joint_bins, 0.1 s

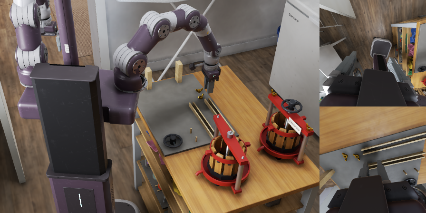R joints 45 50 34 64 0 31 23, 380 -514 130, 0 0 -100, -93 -37 0, 27. L joints 8 11 10 128 0 31 -8, 347 225 340, 0 0 -100, 0 -100 0, 94. Torso joints 862. Base. Camera -1302 -405 1408, 77 6 -64, 8 -100 1

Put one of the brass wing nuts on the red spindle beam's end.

120 143 120 114 128 135 136 72 128 128 128 128 128 128 128 255 128 128 128 128
